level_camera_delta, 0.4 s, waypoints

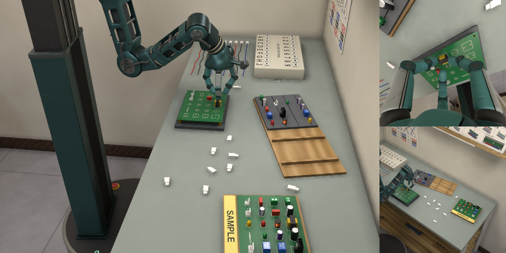R 75 630 1165, 0 100 1, -93 0 -37, 27, tips 0 -21 152, 19 11 152, -19 11 152. Base. Camera 715, -2 55 84, 100 4 0

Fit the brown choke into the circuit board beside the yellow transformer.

R580489461500474500486t500508498i491495497m509495497 B500500500
